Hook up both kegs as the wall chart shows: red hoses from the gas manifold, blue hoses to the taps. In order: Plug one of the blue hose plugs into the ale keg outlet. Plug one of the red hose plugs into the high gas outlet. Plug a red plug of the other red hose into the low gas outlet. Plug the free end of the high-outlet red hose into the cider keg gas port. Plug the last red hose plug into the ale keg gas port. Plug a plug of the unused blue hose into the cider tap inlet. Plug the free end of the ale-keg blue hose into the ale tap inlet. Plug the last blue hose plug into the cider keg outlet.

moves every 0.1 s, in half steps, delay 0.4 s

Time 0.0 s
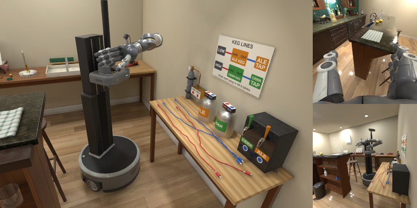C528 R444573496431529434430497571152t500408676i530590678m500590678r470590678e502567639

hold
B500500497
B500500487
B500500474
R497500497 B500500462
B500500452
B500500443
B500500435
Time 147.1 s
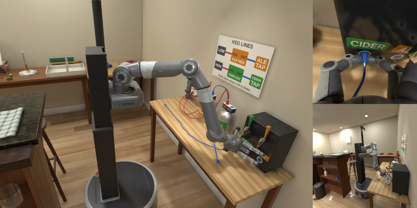C528 R647699485581555520534482408008t500482657i530628654m500514660r470626656e551579509

R501498502t500511494i500499501m500480489
R500500500t500500501m500499500
Rt500498500m500501500
Rt500497500m500502500
Rt500497499m500503499
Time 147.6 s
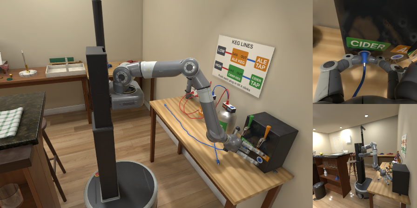C528 R647699485581555520535482408008t500482657i530627654m500514660r470626656e551579510

Rt500493499m500508499
Rt500493500i500499502m500509499r500499501
Rt500497500i500498502m500505499
Rm500501500
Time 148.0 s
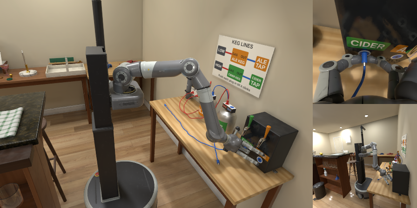C528 R647699485581555520535482408012t500480658i530627654m500516661r470626656e551579510

R496498499i500497503r500499501
R491496499i500497503
R481490494i500498502
R471486491i500499500
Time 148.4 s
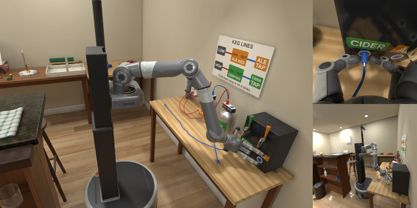C528 R647699485581555520535482408027t500474657i530627655m500524660r470626656e551579510

R462480488503504501500i500501499
R457480488503508503500
R459480487506512504500
R462484488506518506500
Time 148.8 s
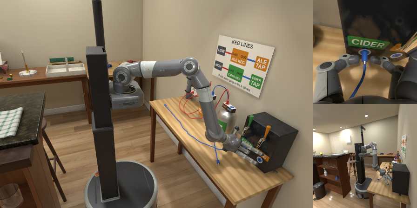C528 R645699485581555520535482408025t500474657i530624657m500523660r470625657e551577510

R469488492507524508500e494470519
R479492495510528509500e495472527
R483496495512530510500
R483496495512532510500
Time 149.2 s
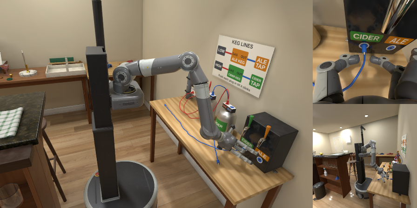C528 R637694482581555517531484406025t500474657i530625657m500523660r470625657e548569508

R483496495510534511500
R485496499510534511500
R486496497510532511500
R483498495510532511500
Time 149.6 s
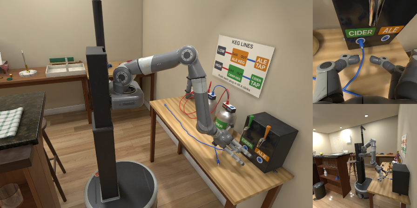C528 R630692480580560504510494401025t500474657i530625657m500523660r470625657e547563513

R486496497510532511500e495482534
R486496497510532511500
R486496497510534511500
R483496495510534511500
